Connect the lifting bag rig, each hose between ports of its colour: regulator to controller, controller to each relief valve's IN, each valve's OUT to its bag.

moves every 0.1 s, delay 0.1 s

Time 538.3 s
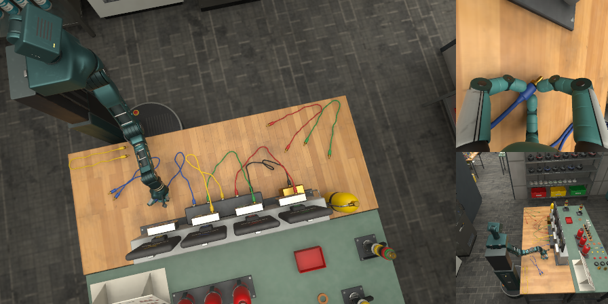C582 R396870231462580453408470524019t500481636i515509636m485509636e377823323

R499503501501500500500i496497497
R500500501t500501499i496498498
R500496500
R500490500t500503499i497498500m504497498
R500485500t500504498m505497497
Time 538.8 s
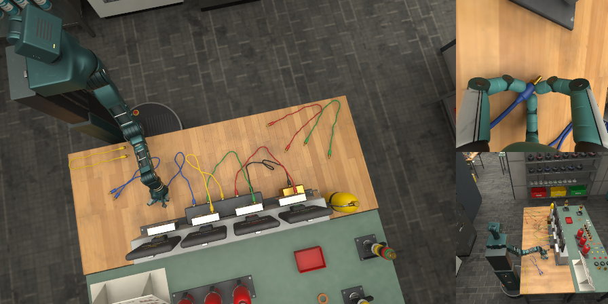C582 R396869231462580454408470524017t500480635i512507634m486508636e377823323

R500485500
R500487500t500504498
R500487500m505496497
R500486500
R500491500m505496496
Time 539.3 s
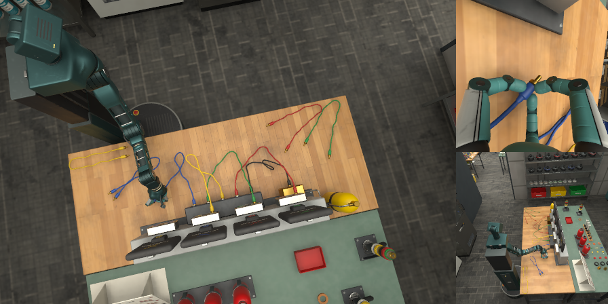C582 R396861231462580454408470524016t500480636i512507635m486508636e377822322

Rm505496496
Rm505495496
Ri499498500m505495496
R501498500499499500500t500505497i498498499m506494495
R508490501497495501500t500507496i495496497m508493493
R515480502494490502500i495496497m509492493
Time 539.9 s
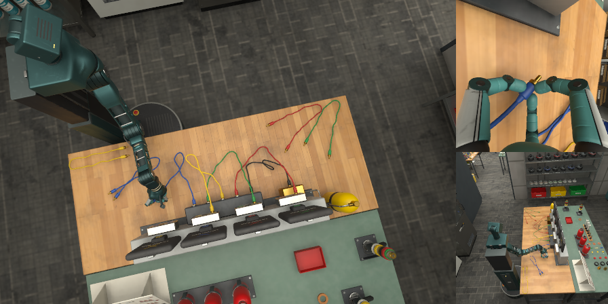C582 R396859231462580453408470524016t500480636i512507635m486508636e378822322

R522470502490485504500i495496497m509492493
R526465501488480506500i495496497m509492493
R526467498488478506500i496496497m509492492
R524472495489477506500t500508495i498497499m509491491
R523479490490476506500t500509494i497497499m511490490
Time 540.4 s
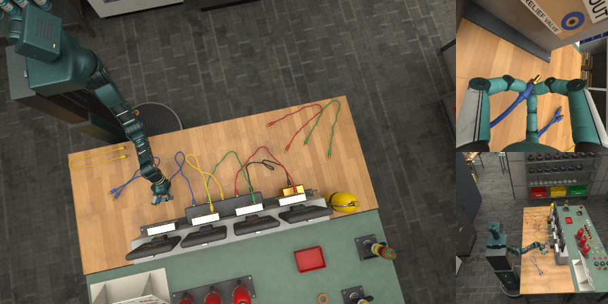C582 R408844231474566430406465501014t500480636i509505634m486508637e379824326

R522486484492476505500t500510493i496496498m512489488
R520491477493475502500t500511493i496496498m512489488
R518493473494475500500i497496499m512489488
R513493476495480498500t500511492i498497499m512488487
R508494482496486498500i499497500m512488487
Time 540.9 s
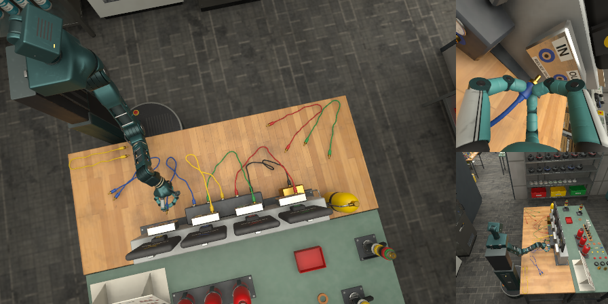C582 R421836221506553416417456466013t500481636i508505633m486508637e379821320

R504497490498493499500t500510493i501498502m510489489
R501499497t500508494i503500504m509490491
Rt500509493i503500503m509489490
Ri503500503m509489490
Ri501499501m509490490
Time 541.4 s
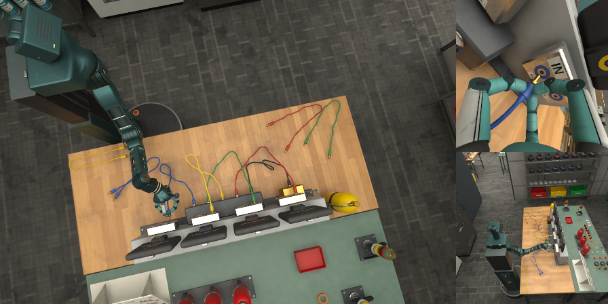C582 R423834215518550415421457457014t500481636i510506635m486508637e378818316

Ri501498501m509490491
R500500498i501498500m509490490
R500500495i500498500m509490490
R500500493500499500500i500498500m509490490
R500500494i500498501m509490491
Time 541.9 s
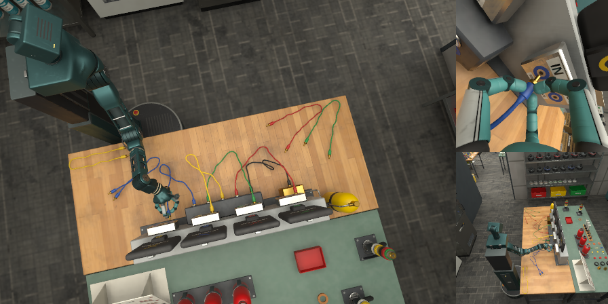C582 R423834214518550415421457457015t500481636i510506635m486508636e378818315

R501500495i500498501m509490491
R501499495i500498501m509490491
R502498496499502501500i500498500m509490490
R502497498498505502500i500498500m509490490
R502495500497505502500i501498500m509490490
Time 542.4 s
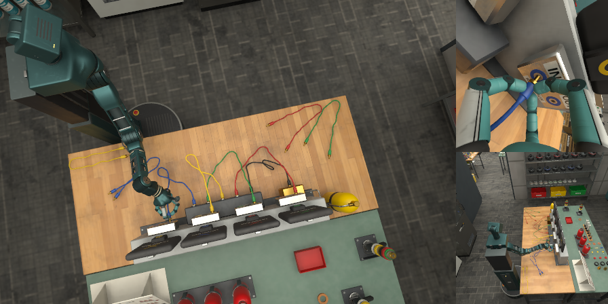C582 R424834211516549415420455459015t500481636i510506636m486508636e379816313

R501494499496503501500t500510493i500498500m510489490
R501494498495501499500t500510494i492495492m512489490
R500496498493500499500t500510494i493496494m512488489
R500498499494500499500t500511493m513488488
Ri497498499m513487488
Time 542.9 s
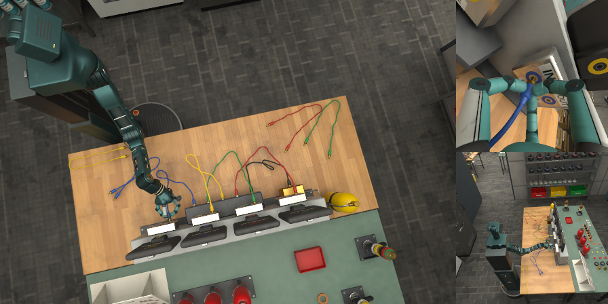C582 R424832211513542410419452466012t500481635i507504632m486508636e380818316

Rm513487487
Rm513487487
Ri498498499m512487488
Rm512487488
Rm512487488
Rt500514490i494496496m516485483
R500500500t500517487i490494493m520483478
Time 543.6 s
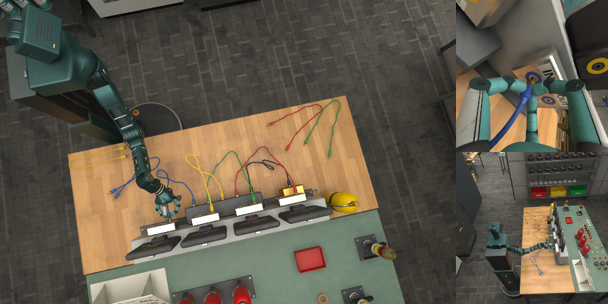C582 R424832211513541410419452467012t500481635i508504633m486508636e379818316

Rm521483478
R501500499500499500500m520483478
R501500497t500516488i492495495m519483480
R501500496t500515488i494496497m518484480
R501499495i497498499m517484481
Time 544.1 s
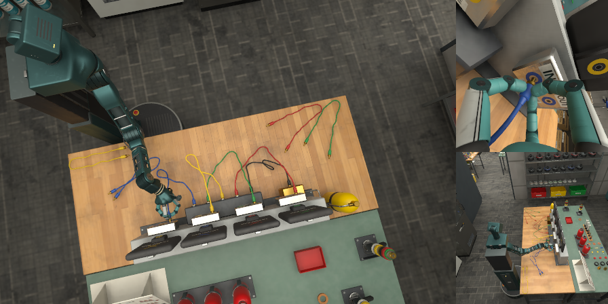C582 R424832211514541410419452466011t500481636i506503631m486508636e379818316

R501498495t500514489i499499502m516484483
R501499495t500513489i500500503m515485483
Rt500513490i500500503m515485484
Ri499499501m515485484
R500499497i497498499m515485484
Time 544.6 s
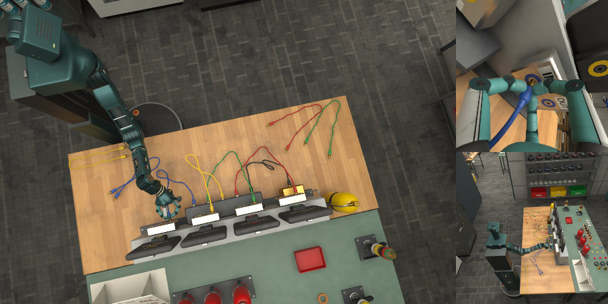C582 R425832210514541410419452466013t500481635i508504634m486508636e380817315

Ri498498499m515485484
Ri497498499m515484483
Rt500513490m516484482
R500499498t500514489i496497498m517484481
R500499499i496497498m517484481
R500499500i496497498m517484481
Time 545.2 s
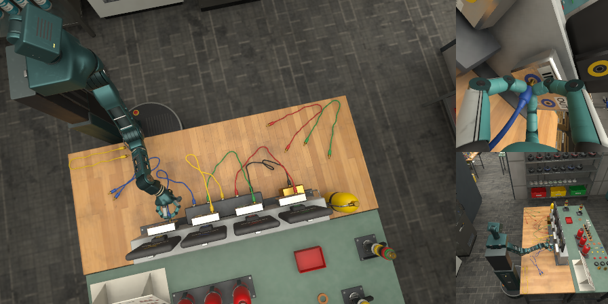C582 R425832210514541410419452466013t500481635i508504634m486508636e380817315

R500499499500499500500i497497498m517484481
R501499498t500514490m516484482
R501499497i497498499m516484482
Rm516484481
R501499496m516484482
